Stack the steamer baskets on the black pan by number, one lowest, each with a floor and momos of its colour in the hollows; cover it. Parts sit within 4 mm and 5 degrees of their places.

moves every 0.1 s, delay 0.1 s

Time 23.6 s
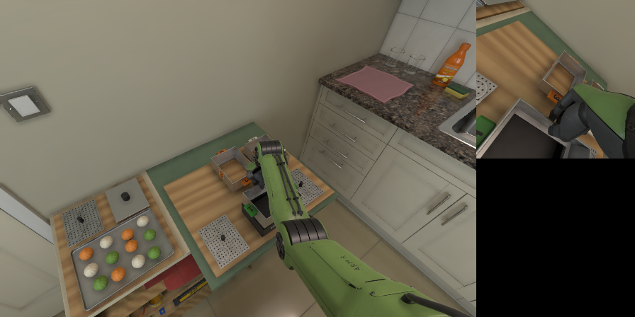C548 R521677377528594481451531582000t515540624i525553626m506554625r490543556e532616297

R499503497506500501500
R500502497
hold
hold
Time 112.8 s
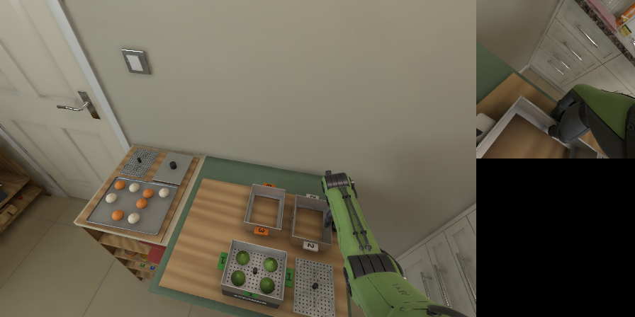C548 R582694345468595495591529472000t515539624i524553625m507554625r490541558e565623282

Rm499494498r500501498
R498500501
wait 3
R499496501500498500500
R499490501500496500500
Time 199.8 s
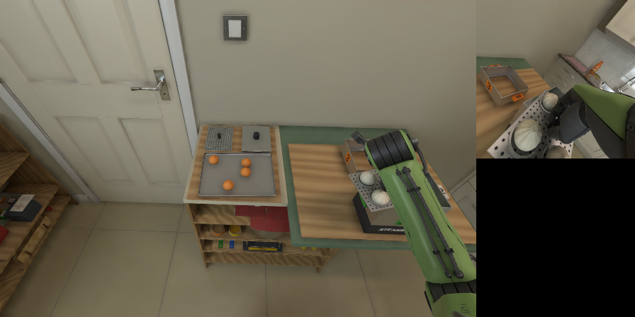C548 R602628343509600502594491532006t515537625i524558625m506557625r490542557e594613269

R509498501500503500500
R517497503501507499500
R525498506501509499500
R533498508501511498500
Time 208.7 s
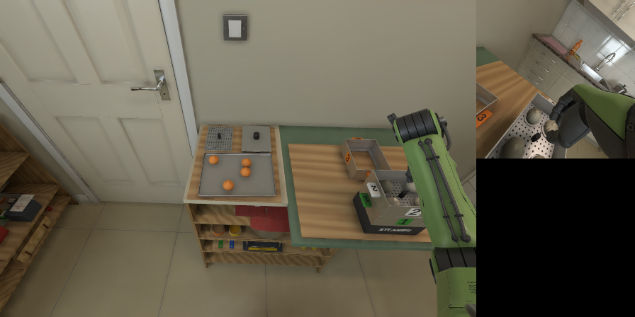C548 R625629348506600496600494499018t515530625i523564625m506563625r490540566e597605279

R500526501500496500500
R501532501500494500500
R500531501500494500500
R500525500500496500500
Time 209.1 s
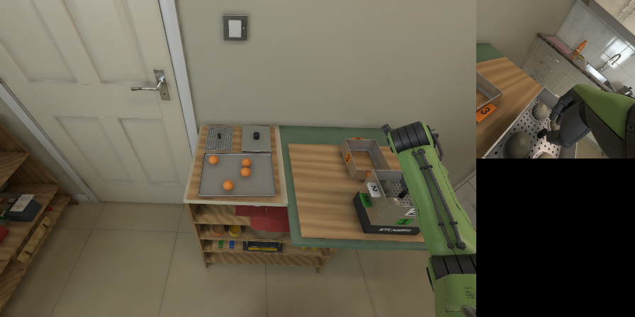C548 R625640348506600496600494505018t515530625i523564625m506563625r490540566e595609275

R500519500501497500500
R500515500501497500500
hold
R499503500
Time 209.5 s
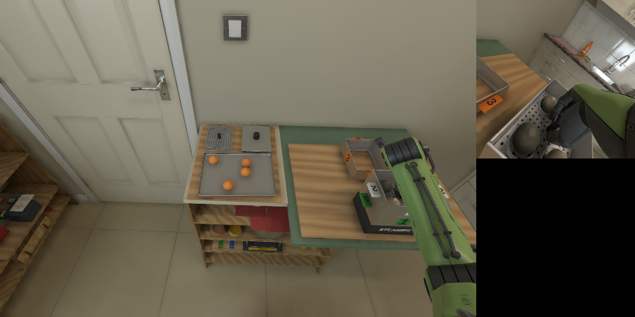C548 R625648348506600497599495510018t515530625i523564625m506563625r490540566e595611273

hold
Rt500507500i500496500m500495500
hold
Rt500506500i500496501m500495500
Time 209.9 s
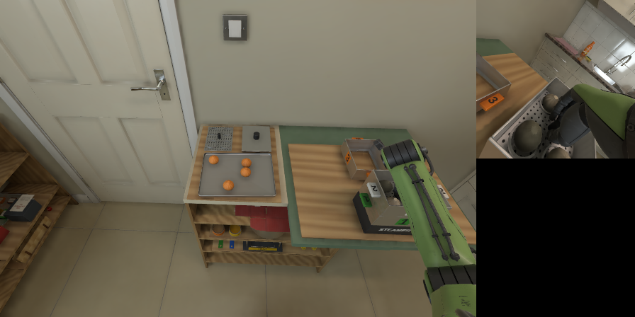C548 R625648348506600498599495510010t515535625i523560625m506559626r490540566e594611273

Rt500501499i500496500m500495499
Ri500494500m500499500
Ri500494499
Rt500504499i500499499m500498499
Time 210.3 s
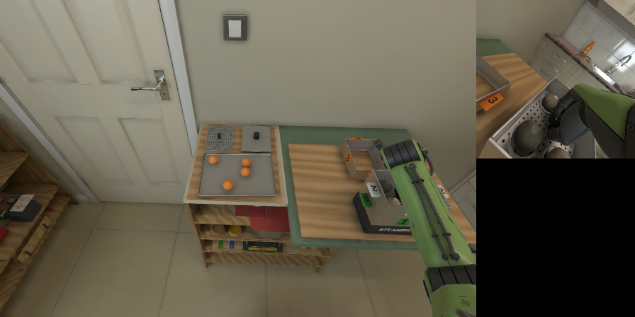C548 R625648348506600498599495510008t515534624i524556626m506558626r490540566e594611273

Rt501507499i500500499m500497499r500500498
Rr500500497
Ri500499500r500500497
Rt501505498i499498499r500500497
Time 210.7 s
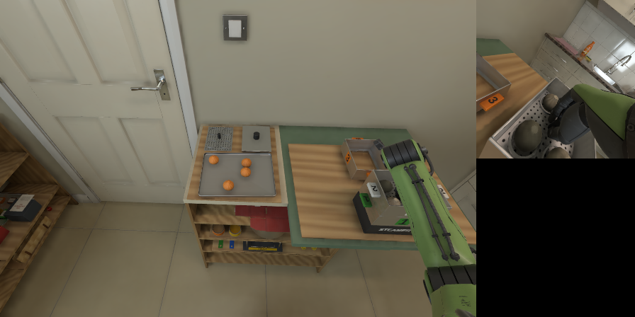C548 R625648348506600498599495510007t515536625i524558625m506558626r490541563e594611273

Rr500501498
hold
hold
Rm500496498r500500499
R499499499
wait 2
R500499500
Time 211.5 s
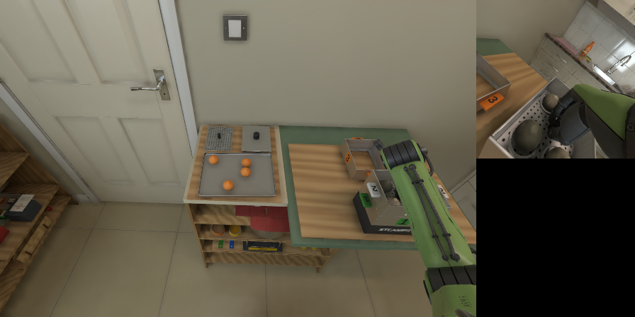C548 R625648348506600497599495510007t515535624i523557625m506557625r490541560e594611272

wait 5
Rt500503499i500499500m500498499
Rt500499500i500499500m500499500
Rt500499500i500502500m500502500
Rt500497500i500503500m500503500
Rt500496500i500504500m500504500
Rt500497500i500503500m500504500
Ri500502500r500499503
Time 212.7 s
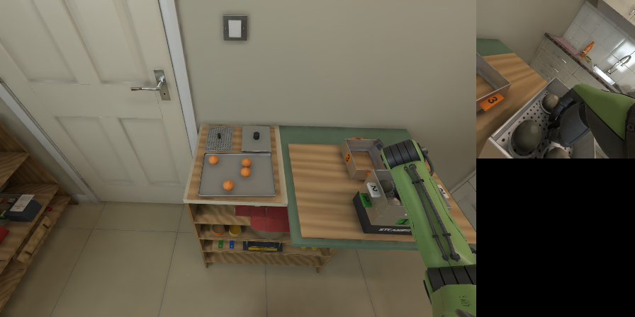C548 R625648348506600498599495510015t515531624i524561625m506561626r490541560e595611273

Ri500502500r500499504
R500497499500501500500r500499504
R500492499500502500500r500500503
R500484500500503500500
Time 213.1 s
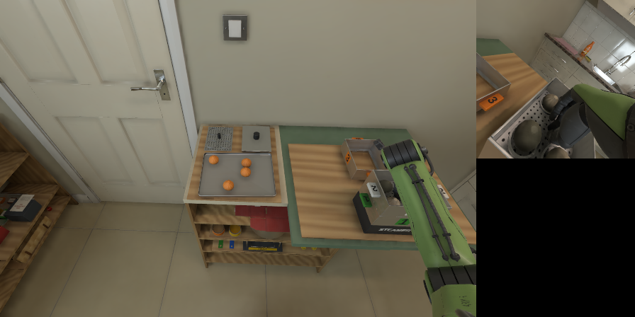C548 R625647348506600497599494509018t515530624i524563625m506563626r490540564e595611273

R500476500500505500500
R500469500500506500500
R500466500500506500500
R500470500500505500500
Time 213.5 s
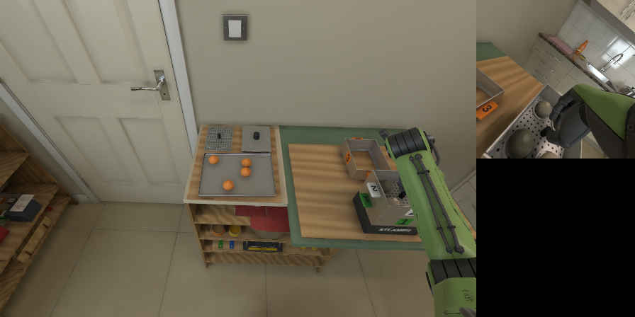C548 R625637348506600497600494502018t515530624i524563625m506563626r490540566e596607277

R500478500500503500500
R500488499
hold
hold
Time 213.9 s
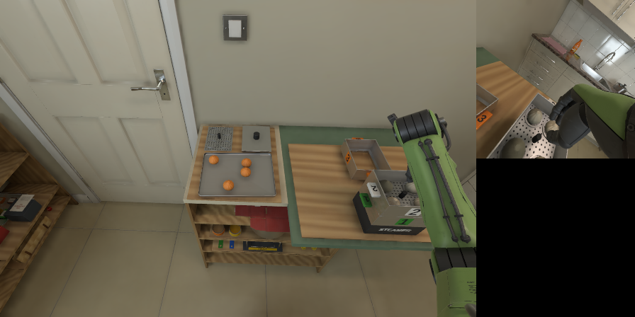C548 R625629348506600497600494498018t515530624i524563625m506563626r490540566e597605279

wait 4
R499501500
hold
hold
hold
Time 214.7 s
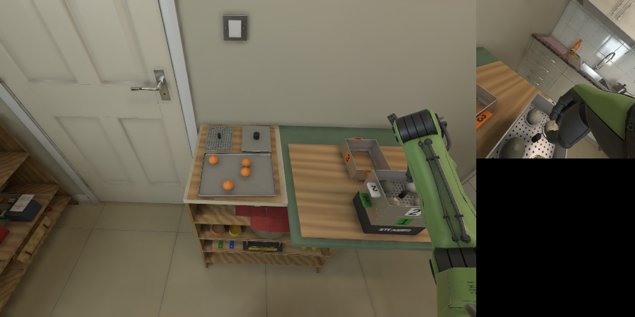C548 R625629348506600497600494498018t515530624i524563625m506563626r490540566e597605279

R500506500
R500514500499498500500
R500526501499496500500
R500533501500494500500
R500531500500495500500
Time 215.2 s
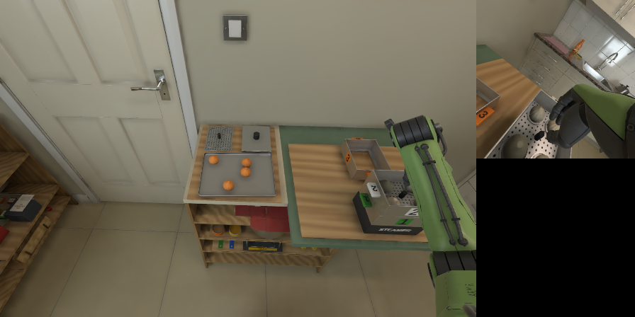C548 R625637348505600496600495502018t515530624i524563625m506563626r490540566e596608276

R500525500500496500500
R500519500501497500500
R499515500501497500500
R499508500
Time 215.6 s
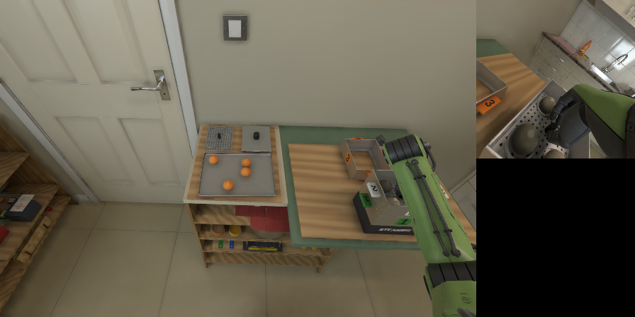C548 R625647348505600497600495508018t515530624i524563625m506563626r490540566e594611273

hold
hold
Rt500504500i500496500m500495500
Rt500505500
Rt500505500i500495500m500494500
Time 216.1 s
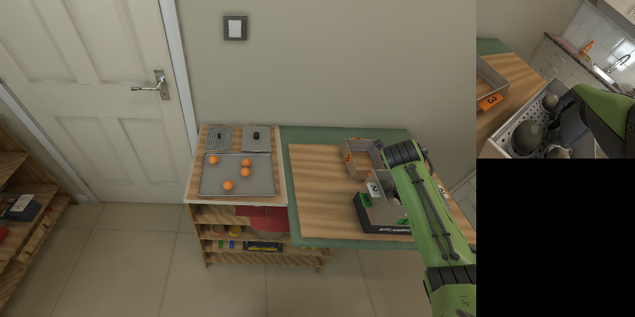C548 R625648348505600497599495509011t515533624i524560625m506559626r490540566e594611273

Rt500504500i500495500m500494500
Rt500499500i500495500m500499499
Rt500501500i500499500m500498499
Rt500506498i499499499m500496498r500500499
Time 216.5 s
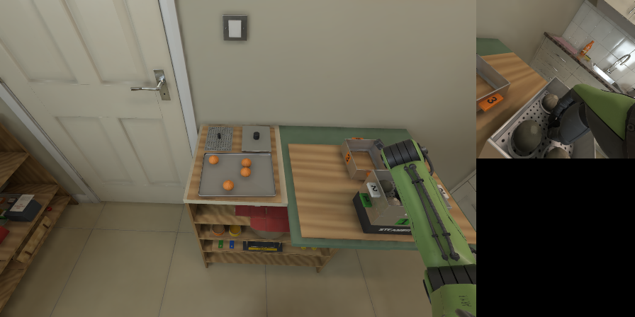C548 R625648348505600498599495509008t515534625i524557626m506557626r490540566e594611273

Rm500496499r500500497
R500500500i500498499
Rr500500497
Rr500501498
Rt501505499r500501498
hold
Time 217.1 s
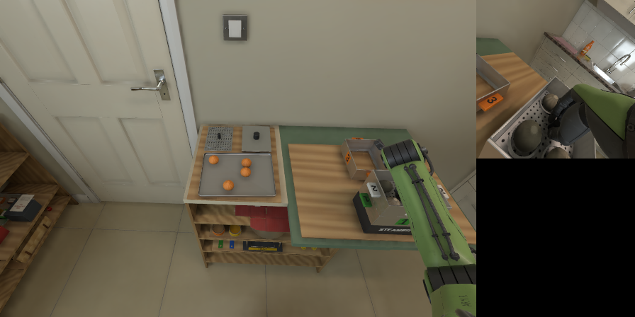C548 R625648348505600498599495509008t515534625i524557625m507557626r490541561e594611273

Rt500504499i499499500m500497499
Rt500501500i500499500m500499500
Rt500499500i500501500m500501500r500500501
Rt500498500i500502500m500502500
Rt500497500i500504500m500504500
Rt500496500i500505500m500504500
Rt500498500m500505500r500499501
Rr500499503
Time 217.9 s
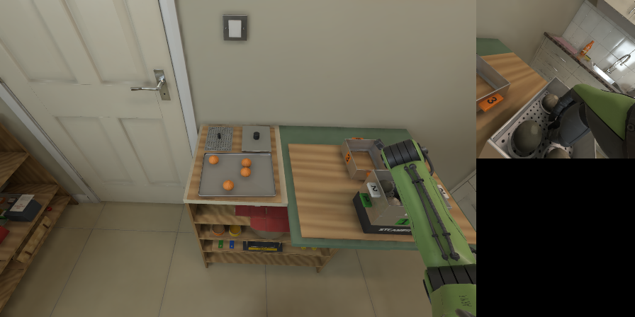C548 R625648348505600498599495509016t515530625i524562625m507561626r490541562e594611273

Rm500502499r500499503
Rm500500499r500500503
R500499500
R500495500500501500500
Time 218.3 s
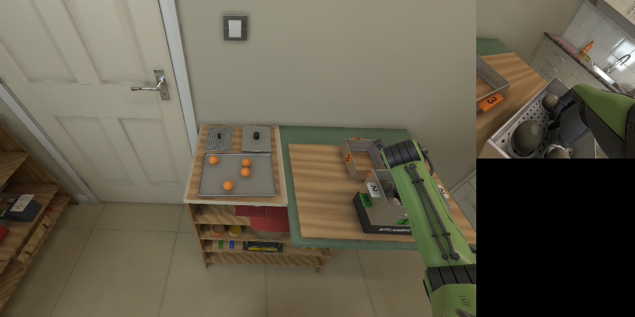C548 R625648348505600497599495509018t515530625i524563625m507564625r490540566e594611273

R499489500500502500500
R499480500500504500500
R500472500500505500500
R500466500500506500500
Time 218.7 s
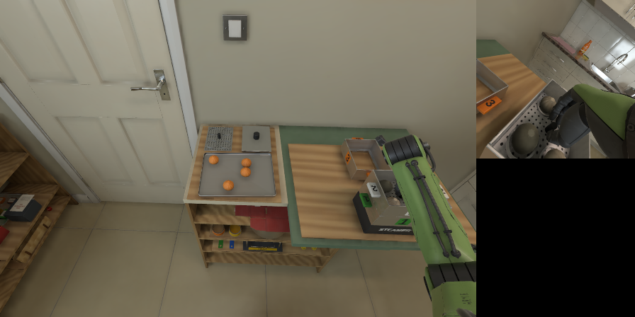C548 R625642348505600497600495505018t515530625i524563625m507564625r490540566e595609275

R500467500500506500500
R500474500500504500500
R500483499500502500500
R500492499
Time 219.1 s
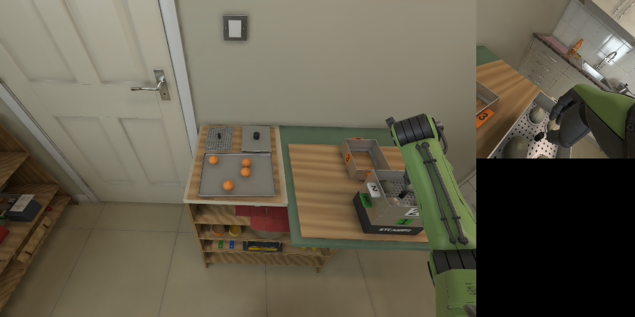C548 R625630348505600497600495498018t515530625i524563625m507564625r490540566e597605279

hold
hold
hold
B500500497
B500500488
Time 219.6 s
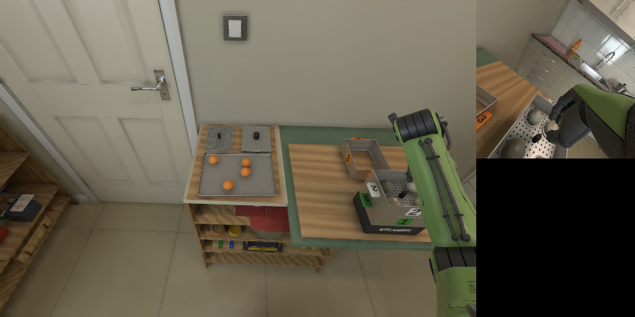C548 R625629348505600497600495497018t515530625i524563625m507564625r490540566e597605279

B500500473
R501500499 B500500459
B500500447
R501500499500501500500 B500500437
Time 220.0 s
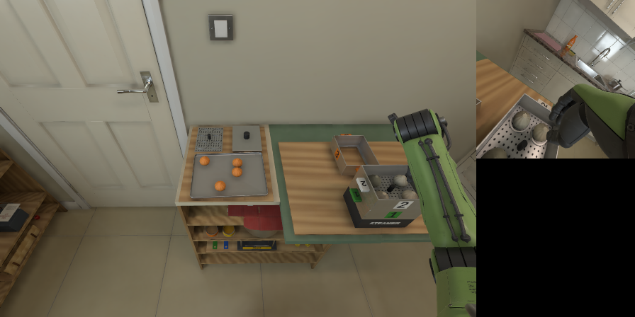C548 R625629348505600497600494497018t515530625i524563625m507564625r490540566e597605279

B500500429
B500500425
R500500499 B500500423
B500500424
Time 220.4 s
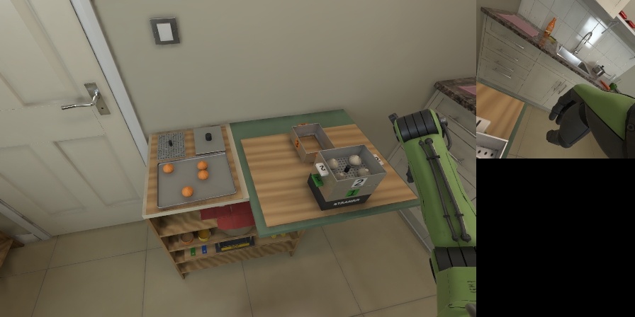C548 R625629348505600497600495497018t515530625i524563625m507564625r490540566e598605276

B500500426
B500500433
B500500442
R499499501 B499500453
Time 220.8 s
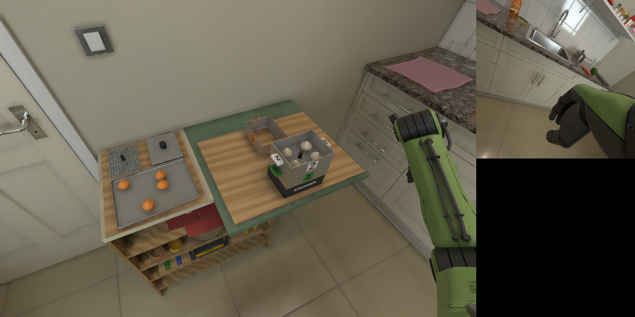C548 R625629348505600497600495497018t515530625i524563625m507564625r490540566e598605277

B499500464
B500500478
R499500500 B502500492
R498500501500499500500 B509500500
